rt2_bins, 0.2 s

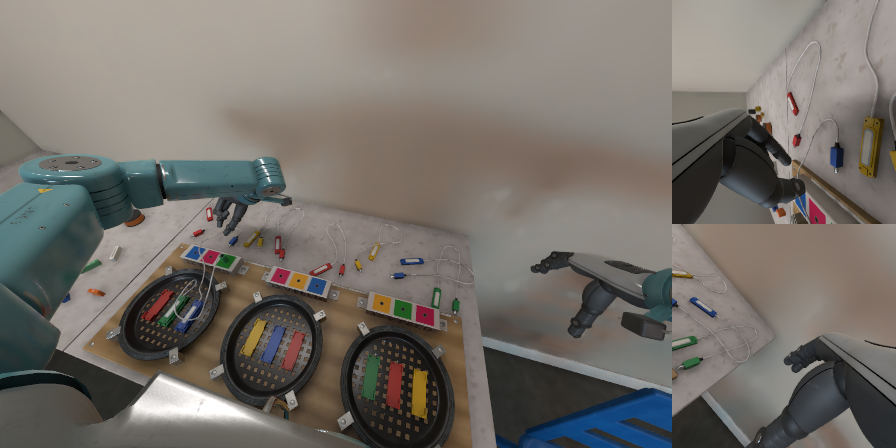R 440 -315 133, 0 0 -100, 99 17 0, 96, tips 15 -12 123, 21 106 124, 4 106 125. L 466 426 66, -57 32 -76, -49 -87 0, 11, tips 15 -28 125, 15 -65 125, 6 -44 74. Base. Head 16 48. Camera 162 21 523, 64 18 -74, 27 -96 0

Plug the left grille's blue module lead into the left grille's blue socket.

0 128 128 128 128 128 128 0 128 128 128 128 128 128 128 128 128 133 129 118 132 136 157 225 128 128 128 128 128 128 128 128 128 128 128 128 128 128
